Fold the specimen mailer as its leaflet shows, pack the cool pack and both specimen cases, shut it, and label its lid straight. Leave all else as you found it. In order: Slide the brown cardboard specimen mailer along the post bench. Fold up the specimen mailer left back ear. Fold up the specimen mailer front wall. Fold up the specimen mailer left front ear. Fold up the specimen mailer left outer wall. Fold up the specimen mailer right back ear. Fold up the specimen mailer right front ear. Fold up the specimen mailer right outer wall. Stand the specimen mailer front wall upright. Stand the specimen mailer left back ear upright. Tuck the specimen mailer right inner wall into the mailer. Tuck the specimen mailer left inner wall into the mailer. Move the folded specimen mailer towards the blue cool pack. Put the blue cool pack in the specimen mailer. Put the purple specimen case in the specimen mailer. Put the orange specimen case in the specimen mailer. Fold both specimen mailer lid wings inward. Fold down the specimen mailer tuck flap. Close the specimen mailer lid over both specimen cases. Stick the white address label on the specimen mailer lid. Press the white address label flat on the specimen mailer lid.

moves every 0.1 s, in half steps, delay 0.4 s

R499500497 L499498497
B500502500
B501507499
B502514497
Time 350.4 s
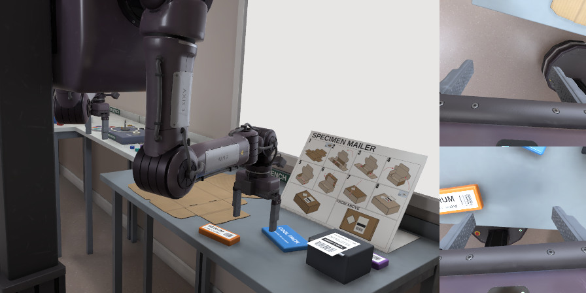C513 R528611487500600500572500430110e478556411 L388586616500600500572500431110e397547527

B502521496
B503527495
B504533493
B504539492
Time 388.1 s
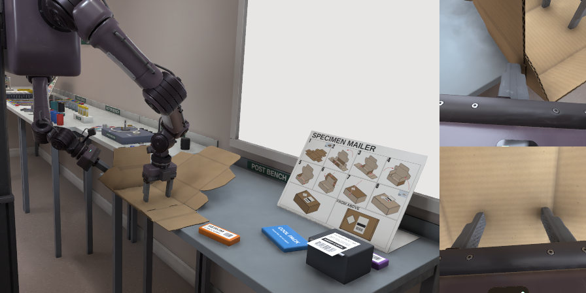C513 R452632579491599512577500563080e466531503 L410617599579559514505517402000e326530640

L439504523
L432494506501502503510
L451478495503508513508
L479464494506516523513
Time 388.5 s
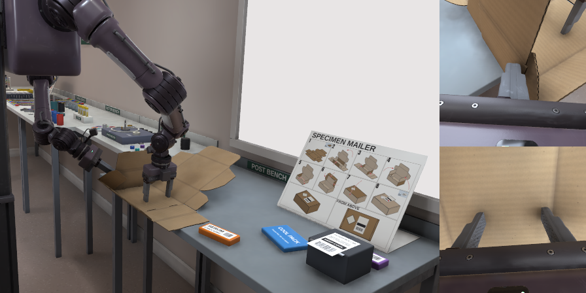C513 R452632579491599512577500563080e466531503 L411617597580559514505517402000e327531639

L499456497508520529500
L512456499508520529512e497442537
L519460498506522528500
L525466495505524530528
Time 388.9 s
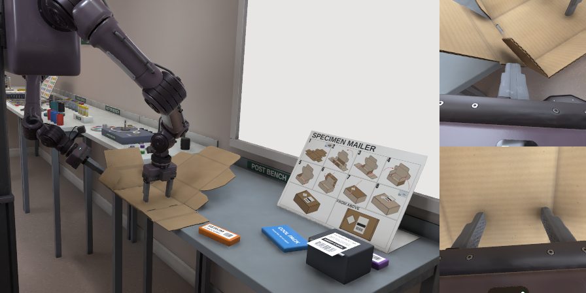C513 R452632579491599512577500563080e466531503 L399615600578562513502518402000e320525642

L535476493506524528500
L546488489504526527512
L552496486503528526500
L555500489504528527513
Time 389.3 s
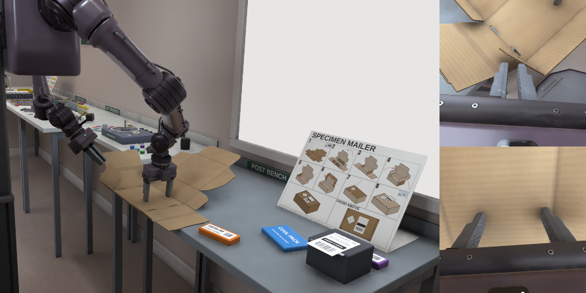C513 R452632579491599512577500563080e466531503 L400606599564576505482522404020e318513650

L555502489504528527500
L555502489504528527511
L552502490504526524500e613514489
L545500491503522521500
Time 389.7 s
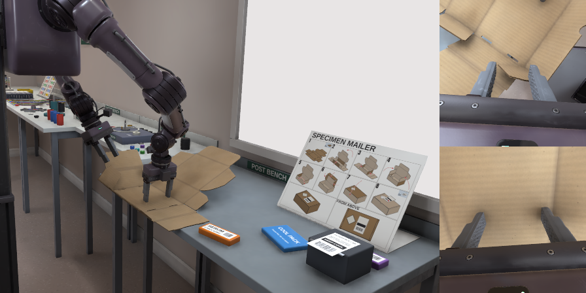C513 R452632579491599512577500563080e466531503 L411603597546589497457519412053e332511654

L523500494502514514500
L504500496
L498500499
hold
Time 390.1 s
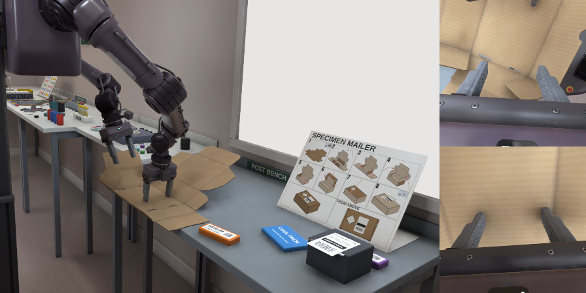C513 R452632579491599512577500563080e466532503 L423603596528596492438512423070e355514652

hold
hold
L515518501499508506500
L531538505499516511510
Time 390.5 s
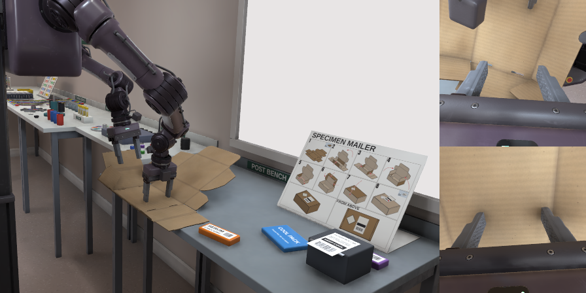C513 R452632579491599512577500563080e466532503 L425603595524597492434510426070e357514652

L543552508500522513500
L545564509499524515500
L533572505499518511500
L514576503499510506500
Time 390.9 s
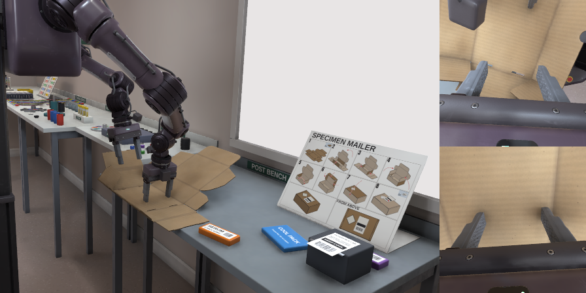C513 R452632579491599512577500563080e466532503 L427606595520597490431507428070e362516650

L502566501
R492520489 L500552500
R493498487502500501500 L500536500
R500474482503504504486 L497526501
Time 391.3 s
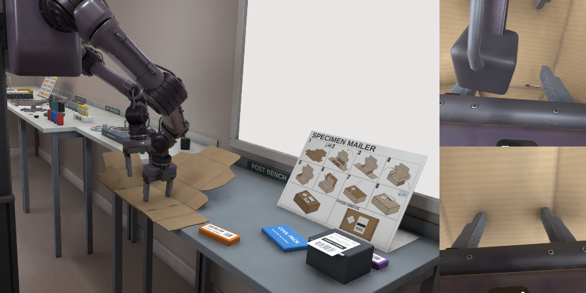C513 R452632579490599512577500563080e466532503 L436620597509599487421500439080e373521642

R519462476510514507500 L499520497e509502491
R533466461515524510472 L497518496
R541478454516530513500 L497518496
R547482456518530513477
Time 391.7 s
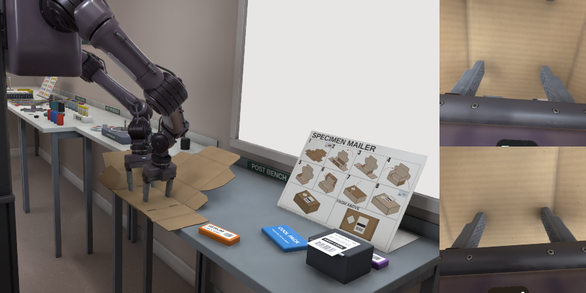C513 R451631578490599512578500563080e467531500 L436631597509599487420499440080e374524639

R546484458518530513500
R544484457516530513487
R545484460516530513500 L497518496
R544486462518530513491
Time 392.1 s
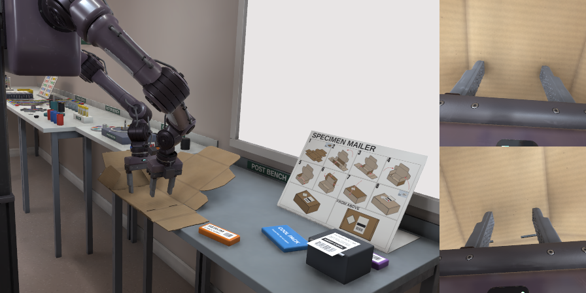C513 R457625571486596523587501550052e469528486 L436632597509599488420500440080e375524638

R546492462518530513500
R546496467516530513495
R547502472516530513500
R548506475518530513496
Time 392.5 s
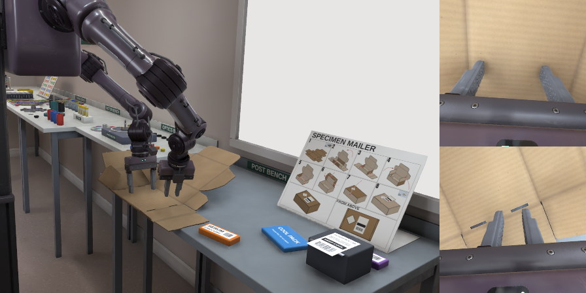C513 R469621561484590540596505526019e467521467 L436632597509599488420500440080e375524638

R547508477518530513500
R548510479516530513495
R554514487516530513500
R563518500516528513500
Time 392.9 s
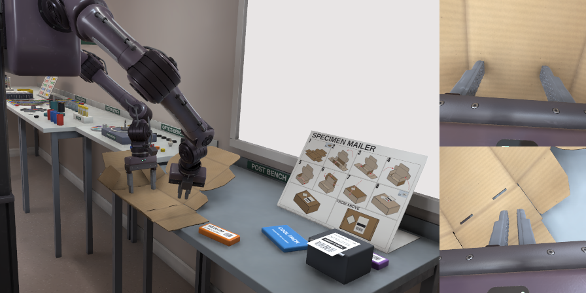C513 R478620554486584553599512508012e465519460 L436632597509599488420500440080e375524638

R564528528510518507500e510534552
R559534552504508502500
R538528557
R510520547500500500500
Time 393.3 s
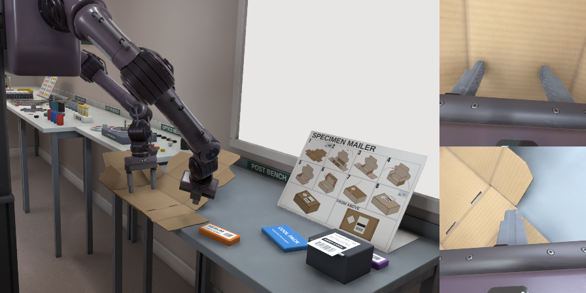C513 R489623550491575566597523487000e462520458 L436632597509599488420500440080e375524638

R487510538
R472500533
R464484522
R456470512
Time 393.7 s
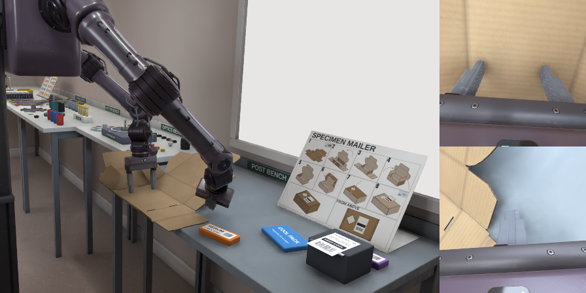C513 R501629558494571570594527480000e464527471 L436632597509599488420500440080e375524638

R443464512
R433462513
R426472514
R448468510
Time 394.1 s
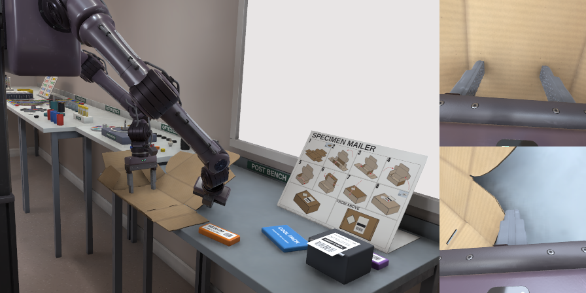C513 R498629564496571570594526479000e463529472 L436632598509599488420500440080e375524638

R449476512
R453482523
R459492533
R466500541
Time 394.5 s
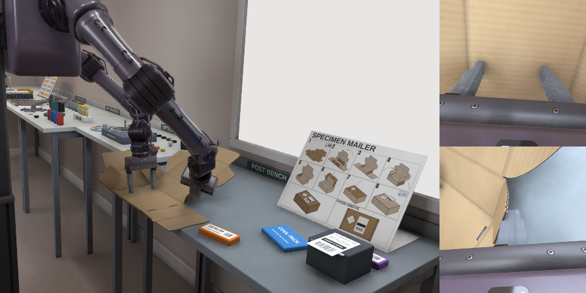C513 R487621566495571570594527480000e461526464 L436632597509599488420500440080e375524638

R478510543
R488516541
R492518538
R494516535
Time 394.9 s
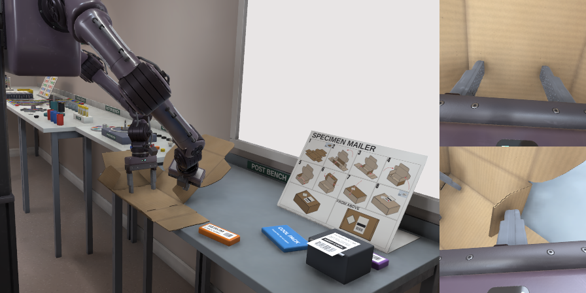C513 R477617571495571570594527480000e460526462 L436632597509599488420500440080e375524638

R498510521e504508524
R500502504
R513496479
R526492457
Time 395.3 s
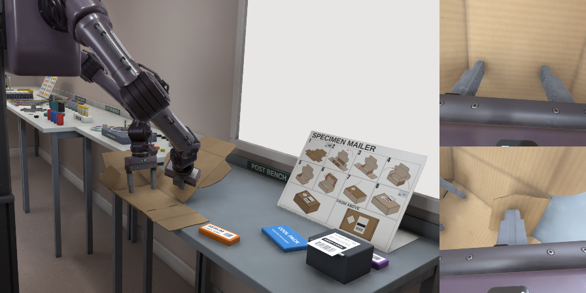C513 R474620580494571570594527480000e459531469 L436632597509599488420500440080e375524638

R533490443
R531490437
R515488429502500492500
R493488420504498484500
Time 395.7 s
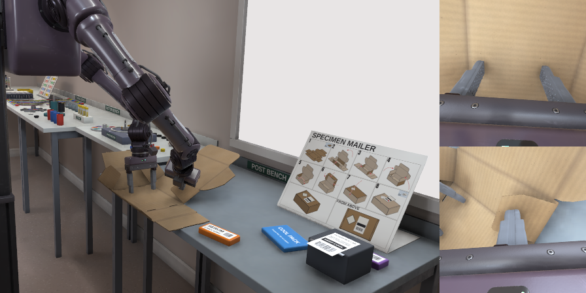C513 R475621579495571570594527480000e460530468 L436632597509599488420500440080e375524638

R470488413506498479500
R456486413508498475500
R452488413508498475500
R450490412508496475500
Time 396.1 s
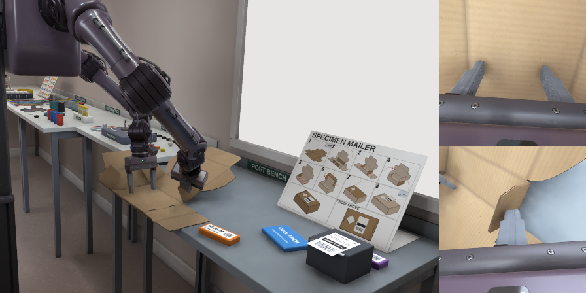C513 R480619567496571571595525480000e460525461 L436632597509599488420500440080e375524638

R449500414507498477500
R447514418506498483500
R446530421504500491500
R446544426502500496500e483510494
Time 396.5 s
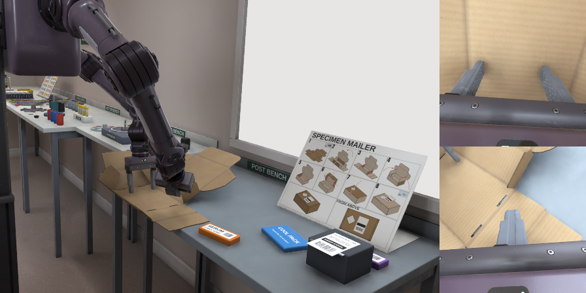C513 R472616547507567574598509483000e455514446 L436632597509599488420500440080e375524638

R438552436
R438552453
R439550501
R447544547
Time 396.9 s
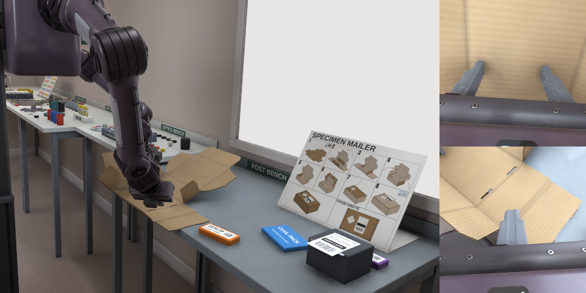C513 R461618529514562577599497484000e451508439 L436632597509599488420500440080e375524638

R459534560
R471522548
R487510527
R496504509
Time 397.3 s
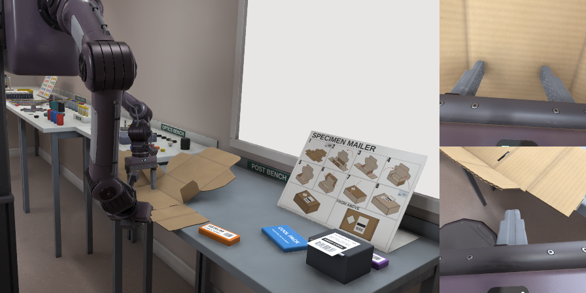C513 R446631522514562577599496485000e443519441 L436632597509599488420500440080e375524638

hold
hold
R513480506
R527462513
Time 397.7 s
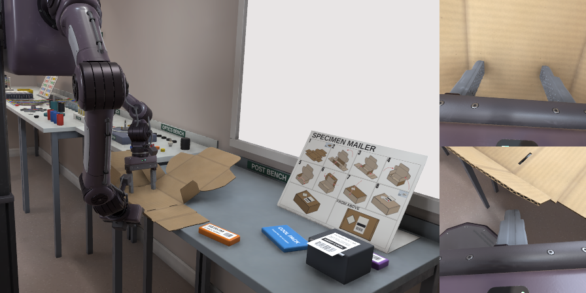C513 R441635530514562577599496485000e441524444 L436632597509599488420500440080e375524638

R534456517
R533456519
R530458529
R525462539
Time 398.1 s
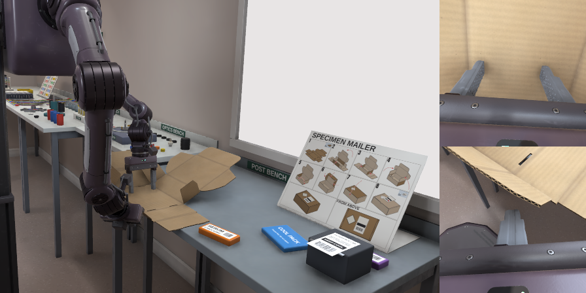C513 R442634531514562577599496485000e442523443 L436632597509599488420500440080e375524638

R512466547
R499470551
R484478550
R470486546
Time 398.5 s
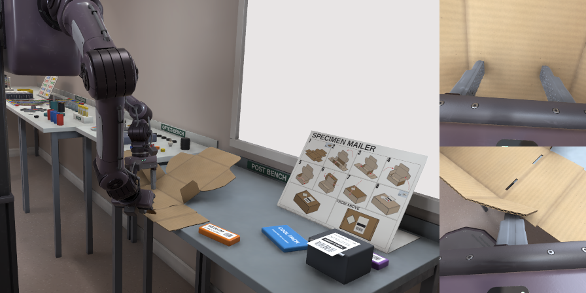C513 R449624535514562577599497485000e447517442 L436632597509599488420500440080e375524638

R462496537
R458504530
R461508525e491526513
R465508521
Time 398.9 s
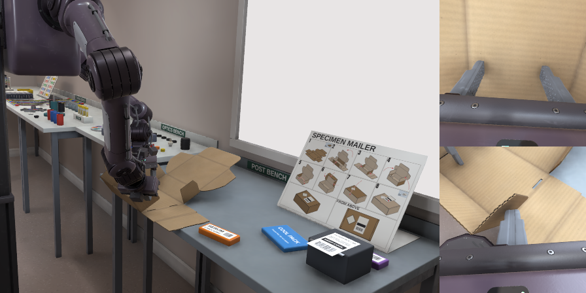C513 R450618545514562577599496485000e448518443 L436632597509599488420500440080e375524638

R479506514
R493504501
R517500479
R536498460
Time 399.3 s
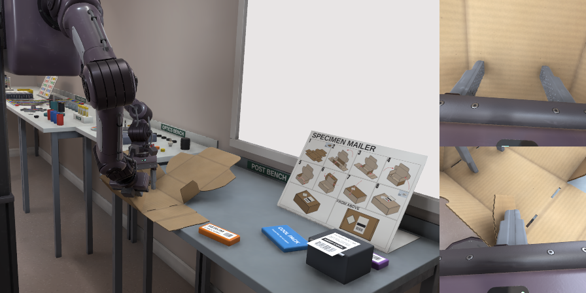C513 R441618552514562577599496485000e445523446 L436632597509599488420500440080e375524638

R544500448
R543506441499502497500
R530530432499512488500
R513558428501520480500
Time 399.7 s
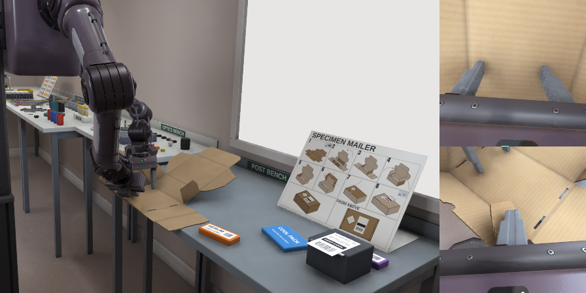C513 R441619551514562577599496484000e446522445 L436632597509599488420500440080e375524638

R502578443501520480500
R505582469501516485500
R521564502499510493500
R537534525
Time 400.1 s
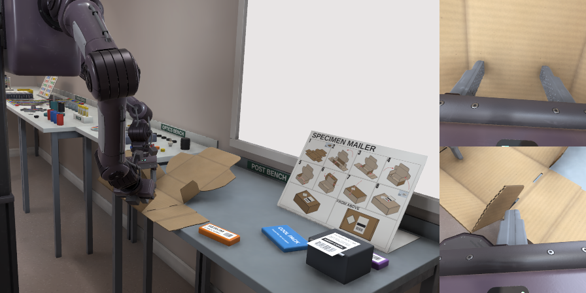C513 R449622539519562576598493481000e446518442 L436632597509599488420500440080e375524638

R536492527498500499500
R521460515
R508440511
R501434516e527462482
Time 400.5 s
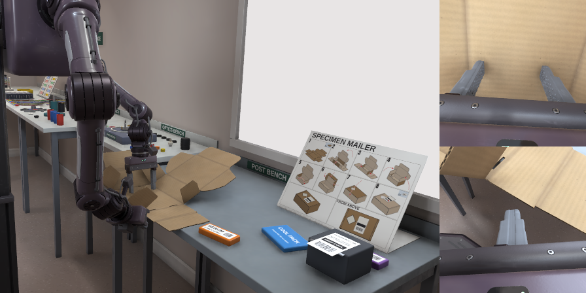C513 R451638532534558574594483470000e436531447 L436632597509599488420500440080e375524638

R490436524
R480442535
R471452544
R463466546
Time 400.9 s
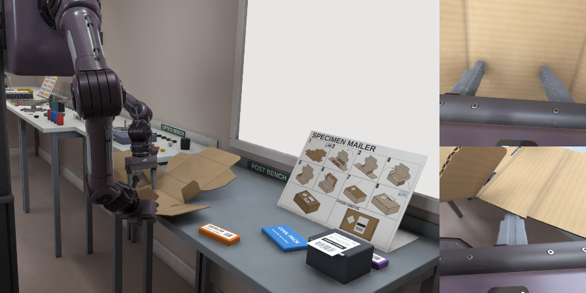C513 R456632536534559573594482470000e440527445 L437632597509599488421500439080e375524638

R461480547
R465490543
R478496527
R492500507
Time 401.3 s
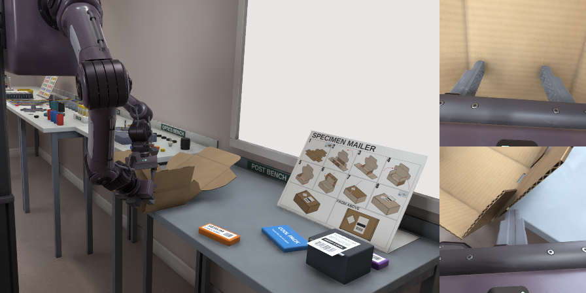C513 R453620543535559573594482470000e442523444 L437632597509599488421500438080e375524638

R510504480
R521506454
R505504436
R485496432498498499510
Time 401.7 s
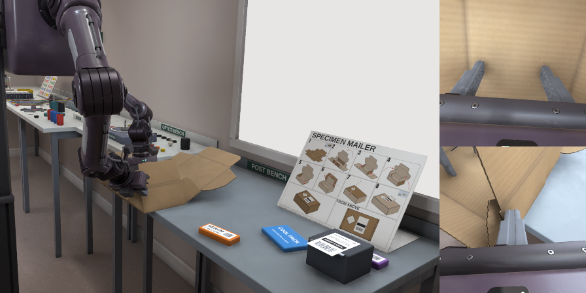C513 R447617550535559573594482470000e440527446 L437632597509599488421500439080e375524638

R471480452492490494500
R467468477481482488520
R471464495476478486500
R473464504476476486532
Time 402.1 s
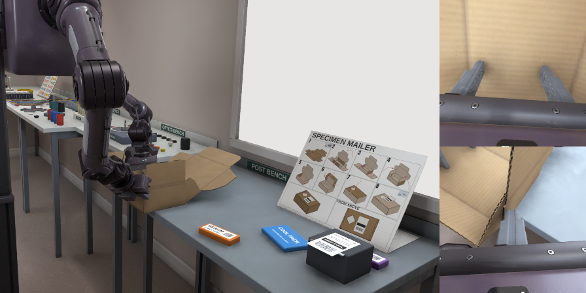C513 R449618542535559573594482470000e441522442 L437632597509599488421500439080e375524638

R472466511476474486500
R472474515476474486525
R473486522478472487500
R471496530479472487515
